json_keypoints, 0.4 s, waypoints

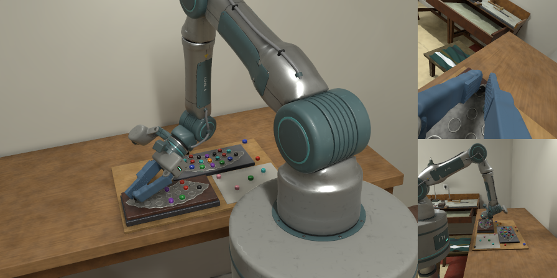R 307 414 63, -51 70 -50, 76 64 11, 11. Base. Camera -724 154 755, 88 5 -47, 1 -100 -8
{"arm": {"points": [369.1, 329.6, 123.1, 295.8, 403.8, 61.8, 319.2, 423.3, 65.1]}, "base": [0.0, 0.0, 0.000]}

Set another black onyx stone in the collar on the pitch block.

{"arm": {"points": [369.1, 330.1, 114.7, 297.4, 405.5, 53.5, 317.7, 422.5, 56.4]}}
